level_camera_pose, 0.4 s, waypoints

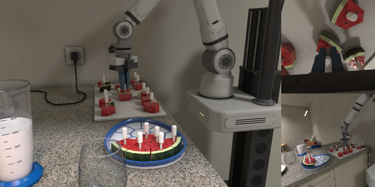R -69 255 992, 0 100 0, 73 0 69, 11. Camera 323, 0 28 96, 100 1 0
R483564498500600500573500569011

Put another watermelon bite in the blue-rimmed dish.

R483551492500600500565500576008
